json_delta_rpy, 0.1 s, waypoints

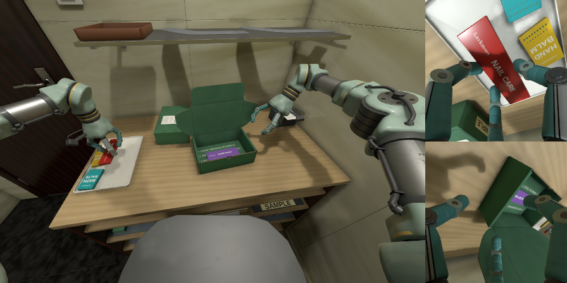R 614 -218 129, -16 49 -86, -25 82 51, 86, tips 0 -51 146, 44 26 146, -44 25 146. L 524 419 84, 0 -1 -100, -16 99 -1, 45, tips 0 35 147, 24 -16 146, -23 -16 145. Base. Head 0 43. Camera 110 1 517, 73 0 -69, 0 -100 0

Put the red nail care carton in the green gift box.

{"right": {"position": {"x": -0.2, "y": -1.0, "z": 0.2}, "rotation": {"roll": -0.2, "pitch": -0.2, "yaw": 0.0}, "thumb": {"thumb_x": 0.0, "thumb_y": 0.0, "thumb_z": -0.5}, "index": {"index_x": 0.0, "index_y": 0.1, "index_z": -0.1}, "middle": {"middle_x": -0.2, "middle_y": 0.0, "middle_z": 0.0}}, "left": {"position": {"x": -4.5, "y": -49.3, "z": 38.0}, "rotation": {"roll": 0.1, "pitch": -0.1, "yaw": -8.8}, "grip": 0.22, "thumb": {"thumb_x": 0.0, "thumb_y": -9.3, "thumb_z": -2.0}, "index": {"index_x": -1.5, "index_y": 6.3, "index_z": -1.1}, "middle": {"middle_x": 1.0, "middle_y": 5.6, "middle_z": -1.0}}, "base": {"forward": 0.2, "left": 0.4, "turn_left": 0.0}, "head": {"pan": -0.4, "tilt": 0.0}}
